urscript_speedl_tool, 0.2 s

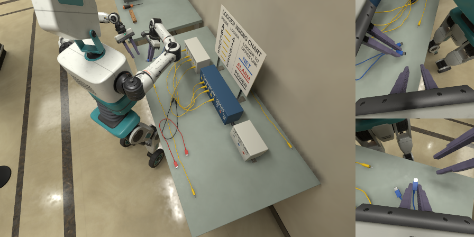R -269 909 1001, -34 92 -17, -46 0 89, 16. L -372 883 1020, 34 87 -37, -74 0 -68, 38. Base. Camera 973, -6 88 47, 100 7 0

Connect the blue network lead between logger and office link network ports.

speedl(in_tool([0.063, -0.055, -0.059, -0.50, 0.01, 1.24]), a=5) # right
rq_move(255) # right
speedl(in_tool([0.000, 0.000, 0.000, 0.00, 0.00, 0.00]), a=5) # left
rq_move(179) # left
set_base([0.000, 0.000, 0.00])
